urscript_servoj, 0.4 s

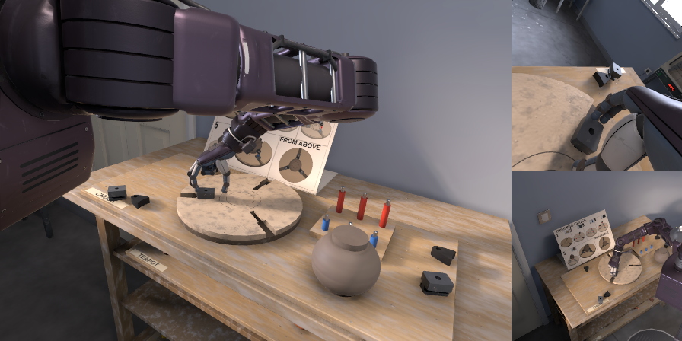R joints 81 44 -105 92 121 -50 -69, 449 -96 902, -2 1 -100, -17 99 2, 54, tips 13 6 104, 20 69 104, 5 76 105, -8 34 56, -18 33 50. Torso joints 709. Base. Camera -180 -327 1239, 90 18 -40, 21 -98 5
servoj([1.4105, 0.7734, -1.8289, 1.6121, 2.1032, -0.8761, -1.2084])
rq_move(85)
set_thumb([0.013, 0.006, 0.104])
set_index([0.020, 0.069, 0.104])
set_middle([0.005, 0.076, 0.105])
set_ring([-0.008, 0.034, 0.056])
set_little([-0.018, 0.033, 0.050])
set_torso([0.709])
set_base([0.000, 0.000, 0.0000])

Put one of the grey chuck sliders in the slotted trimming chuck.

servoj([1.4983, 0.7779, -1.8829, 1.6953, 2.0789, -0.8276, -1.0714])
rq_move(78)
set_thumb([0.013, 0.007, 0.104])
set_index([0.019, 0.077, 0.105])
set_middle([0.006, 0.072, 0.105])
set_little([-0.017, 0.033, 0.049])
set_torso([0.708])
set_base([0.000, 0.000, 0.0006])
